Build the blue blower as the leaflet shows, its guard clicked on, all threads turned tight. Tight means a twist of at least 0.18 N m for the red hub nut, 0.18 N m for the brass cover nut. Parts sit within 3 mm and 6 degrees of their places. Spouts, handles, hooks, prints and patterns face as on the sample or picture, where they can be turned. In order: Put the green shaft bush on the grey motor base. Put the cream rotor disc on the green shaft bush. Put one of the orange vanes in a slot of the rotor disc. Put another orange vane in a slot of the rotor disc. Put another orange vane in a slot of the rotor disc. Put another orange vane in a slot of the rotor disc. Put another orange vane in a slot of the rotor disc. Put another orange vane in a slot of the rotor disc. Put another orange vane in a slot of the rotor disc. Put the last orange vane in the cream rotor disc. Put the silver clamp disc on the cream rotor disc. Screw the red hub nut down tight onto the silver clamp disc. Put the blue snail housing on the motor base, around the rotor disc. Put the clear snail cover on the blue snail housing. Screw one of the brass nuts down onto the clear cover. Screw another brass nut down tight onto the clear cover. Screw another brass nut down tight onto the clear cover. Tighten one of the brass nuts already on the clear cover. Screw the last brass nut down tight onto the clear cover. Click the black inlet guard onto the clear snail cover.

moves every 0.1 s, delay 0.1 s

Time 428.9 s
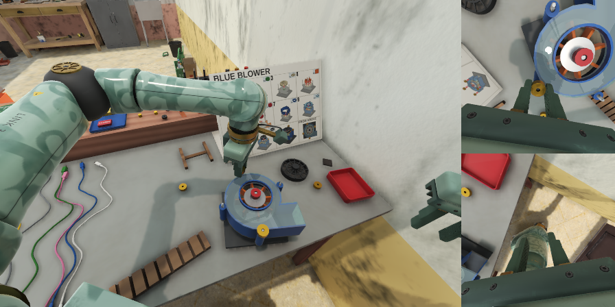C546 R598594285500600499585499447034e637541225 L507602331501600500449501414023e436541322 E515546

L500500500500554500500
L500500500500555500500
L500500500500555500500
L500500500500555500500
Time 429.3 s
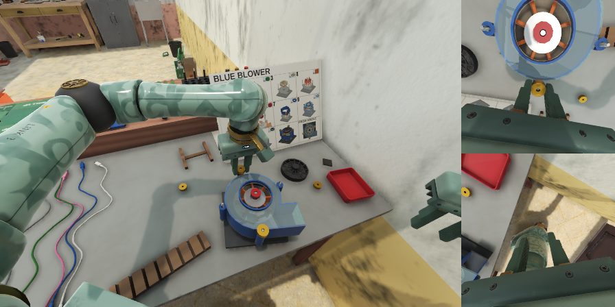C546 R598594285500600499585499447034e637541225 L507602331500600500402500480023e435548322 E515546

L500500500500555500500
L500500500500555500500
L500500500500553500500
L500500500500547500500
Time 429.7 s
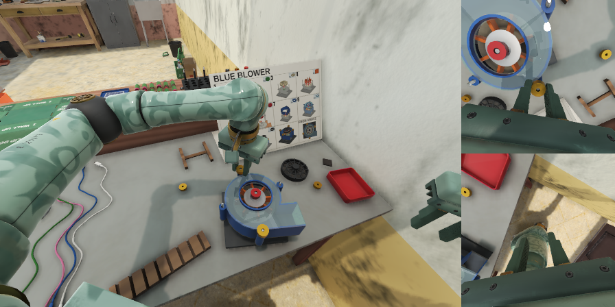C546 R598594285500600499585499447034e637541225 L507603331500600500419500559023e436554321 E515546

L500500500500537500500
L500500500500521500500
L500500500500508500500
hold
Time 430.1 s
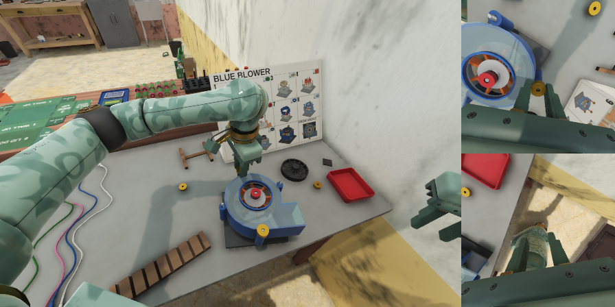C546 R598594285500600499585499447034e637541225 L507603331500600500461500592023e437559320 E515546

hold
L500500500500498500511
L500500500500494500500
L500500500500483500500
